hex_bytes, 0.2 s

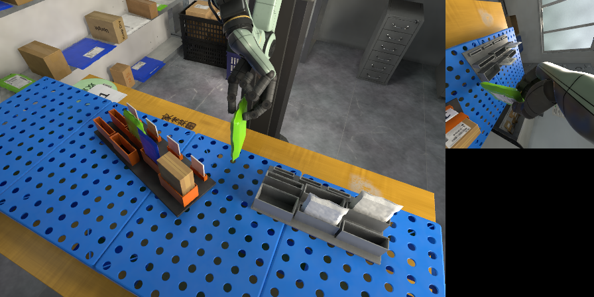R 47 394 453, -36 74 -56, 90 12 -42, 18, tips 19 37 148, 31 74 150, 8 74 150, -13 52 67. Camera 774, 1 76 65, 100 -1 0

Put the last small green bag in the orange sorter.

7175628999FD870AC9F99800800800800800800800800800800800800
